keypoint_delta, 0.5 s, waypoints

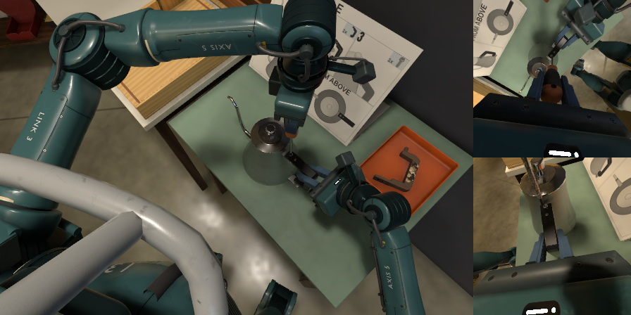R 96 660 238, -54 61 59, 74 0 67, 22. L 56 468 277, 0 100 0, -35 0 -94, 31. Base. Camera 782, -10 91 40, 99 11 0

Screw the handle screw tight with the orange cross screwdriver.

R500500500516500514485500485 L502499498535500532468500465 B500500500
